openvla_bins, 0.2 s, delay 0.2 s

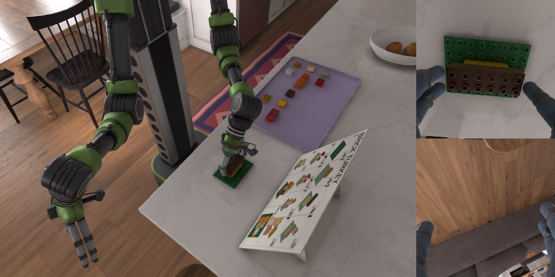R -333 268 700, 2 92 39, 67 27 -69, 126, tips 0 -75 146, 12 74 147, -12 74 147. L 90 85 971, 8 61 79, -61 65 -45, 96, tips 0 55 144, 12 -57 146, -12 -57 146. Base. Camera 872, -7 -62 -78

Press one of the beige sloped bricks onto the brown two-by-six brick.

128 128 128 128 128 128 255 128 128 128 128 128 128 128 128 128 144 103 133 125 119 111 216 128 127 129 128 130 128 128 130 128 128 128 128
